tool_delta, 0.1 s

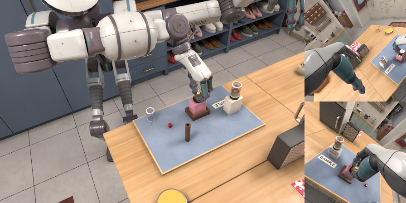R 120 605 649, 1 100 2, 52 1 -86, 16, tips 22 42 152, 34 77 154, 8 80 154. L 395 372 745, 0 100 0, -13 0 99, 119, tips 21 14 152, 30 -130 154, 6 -130 154. Camera 1606, -6 70 71, 100 8 0

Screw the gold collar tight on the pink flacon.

R500501500500498545485t501514496i499493498m500493497 L500499500
